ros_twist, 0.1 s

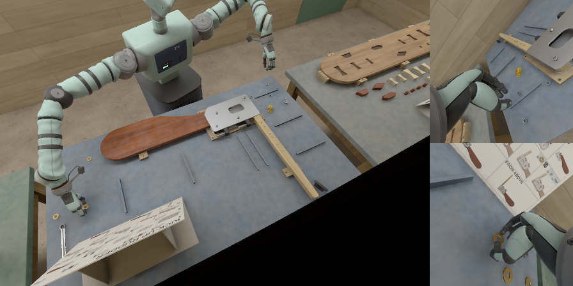R 475 -704 14, 0 0 -100, 97 -26 0, 9, tips 15 24 90, 15 54 91, 5 37 56. L 466 352 152, 1 0 -100, -98 20 -1, 12, tips 13 -27 104, 18 -52 105, 3 -51 105. Base. Camera 982 -403 845, -41 31 -85, 64 77 -3

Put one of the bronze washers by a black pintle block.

right_twist: {linear: {x: 0.002, y: 0.006, z: 0.123}, angular: {x: 0.00, y: 0.00, z: 0.00}}
right_gripper: {position: 0.000}
right_thumb: {thumb_x: 0.000, thumb_y: 0.000, thumb_z: 0.000}
right_index: {index_x: 0.000, index_y: 0.000, index_z: 0.000}
right_middle: {middle_x: 0.000, middle_y: 0.000, middle_z: 0.000}
left_twist: {linear: {x: 0.000, y: 0.000, z: 0.000}, angular: {x: 0.00, y: 0.00, z: 0.00}}
left_gripper: {position: 0.013}
left_thumb: {thumb_x: 0.000, thumb_y: 0.000, thumb_z: 0.000}
left_index: {index_x: 0.000, index_y: 0.000, index_z: 0.000}
left_middle: {middle_x: 0.000, middle_y: 0.000, middle_z: 0.000}
cmd_vel: {linear: {x: 0.000, y: 0.000}, angular: {z: 0.00}}
